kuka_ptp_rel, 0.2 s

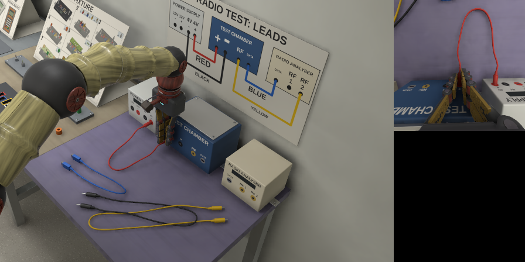R joints -16 37 18 59 1 65 12, 742 204 53, 0 1 -100, -6 100 1, 10. Torso joints 64. Camera 100 -492 918, 56 50 -66, 72 -69 9

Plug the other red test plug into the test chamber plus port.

PTP_REL {A1 -0.08, A2 -0.95, A3 0.44, A4 1.01, A5 -0.01, A6 -0.54, A7 0.08}
GRIP(0.3)
